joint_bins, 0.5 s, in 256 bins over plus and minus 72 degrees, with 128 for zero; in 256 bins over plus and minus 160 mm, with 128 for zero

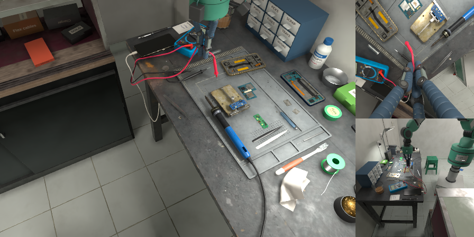R joints 39 53 -6 82 0 50 -152, 711 -553 890, 0 -1 -100, -92 -39 0, 5. Torso joints 105. Camera 107 -440 1395, 58 -3 -81, -5 -100 0

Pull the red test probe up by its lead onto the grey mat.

126 122 134 142 128 114 130 0 128
